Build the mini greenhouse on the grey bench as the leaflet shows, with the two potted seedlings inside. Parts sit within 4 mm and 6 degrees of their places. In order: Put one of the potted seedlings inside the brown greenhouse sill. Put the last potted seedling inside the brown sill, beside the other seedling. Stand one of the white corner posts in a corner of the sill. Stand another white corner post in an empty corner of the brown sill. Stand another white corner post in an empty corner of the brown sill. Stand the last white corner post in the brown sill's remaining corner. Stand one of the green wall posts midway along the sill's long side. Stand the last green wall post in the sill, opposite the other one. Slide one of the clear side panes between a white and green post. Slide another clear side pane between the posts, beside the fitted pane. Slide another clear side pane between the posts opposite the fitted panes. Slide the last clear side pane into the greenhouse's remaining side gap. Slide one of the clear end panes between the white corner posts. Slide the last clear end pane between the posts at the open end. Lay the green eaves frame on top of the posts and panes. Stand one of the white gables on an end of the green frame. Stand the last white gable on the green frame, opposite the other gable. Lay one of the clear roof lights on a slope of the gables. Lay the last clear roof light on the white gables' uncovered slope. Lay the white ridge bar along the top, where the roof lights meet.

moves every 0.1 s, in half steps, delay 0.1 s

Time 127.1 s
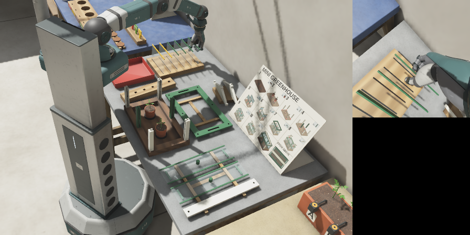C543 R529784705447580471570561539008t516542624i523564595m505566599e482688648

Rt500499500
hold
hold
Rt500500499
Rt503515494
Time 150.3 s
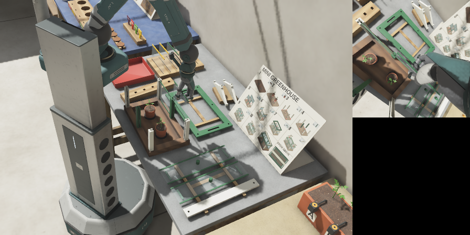C543 R507752555446579472570561538000t521562613i523567593m505569598e468621572

R499522503
R501536502
R500544500
R500548500
R501550502
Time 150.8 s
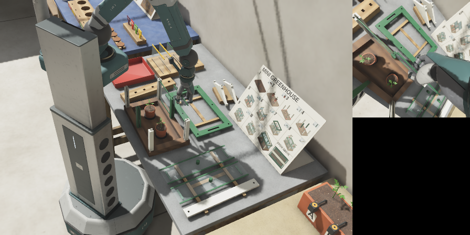C543 R507759555446579472570561538000t521562613i523567593m505569598e472625570

R501550502
R501548502
R498548501
R498544501
R500536500
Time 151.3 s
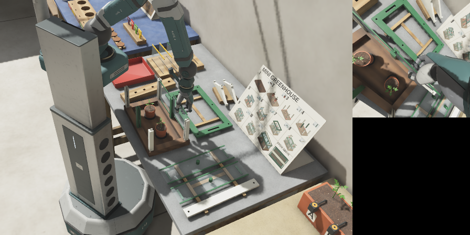C543 R507772555446579472569561538000t521562613i523567593m505569598e482633567

R501526502
R499516503
R500510500
hold
hold
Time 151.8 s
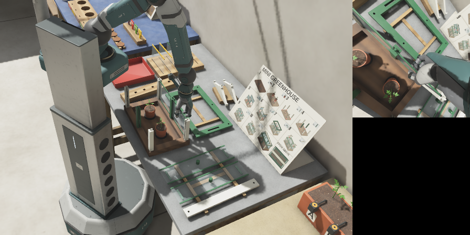C543 R507779556446579472570561538000t521561614i523567593m505569598e486638566

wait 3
Rt501485508i500499500m500499500
hold
Rt502484508
Rt503483506i500501500m500501500
Rt501487504
